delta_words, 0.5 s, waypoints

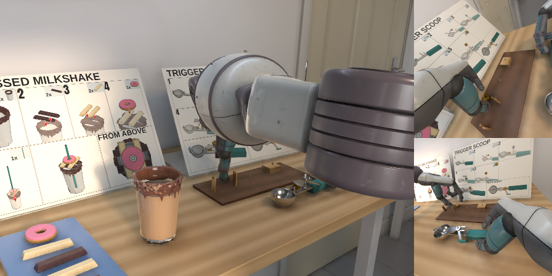R 301 368 901, -56 72 -40, -57 1 82, 21, tips 21 29 153, 23 87 155, 9 54 92. L 52 354 910, 0 100 5, -12 5 -99, 20, tips 21 -30 153, 23 -86 154, 9 -54 93. Camera 396, 1 29 96, 100 -2 0

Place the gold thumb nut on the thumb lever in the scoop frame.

R down 5 tipaway 0 close 1t500500500i500500500m500499500 L down 9 open 1t500500500i500500500m500500500
